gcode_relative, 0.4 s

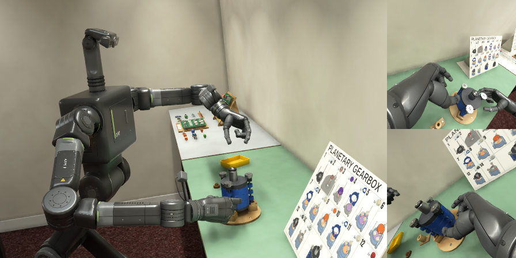R 513 -231 87, 9 96 -27, 99 -10 -4, 38, tips 15 10 124, 14 83 124, 6 44 73, -10 41 65, -22 39 59. L 533 -53 226, 3 -73 -68, -100 -7 3, 26, tips 15 -19 124, 15 -75 125, 7 -44 74, -10 -40 66, -21 -39 59. Base. Camera 773 -1395 628, -27 93 -24, 96 25 -12

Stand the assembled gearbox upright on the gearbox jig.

T1 G91 G1 X-5.3 Y-34.9 Z27.1 A0.0 B0.0 C0.0 S26.2
T1 M100 (thumb) 0.3 2.0 0.5
T1 M100 (index) 0.3 -2.8 -0.1
T1 M100 (ring) 0.0 -1.5 1.8
T2 G91 G1 X0.5 Y2.1 Z2.3 A0.0 B0.0 C0.0 S25.4
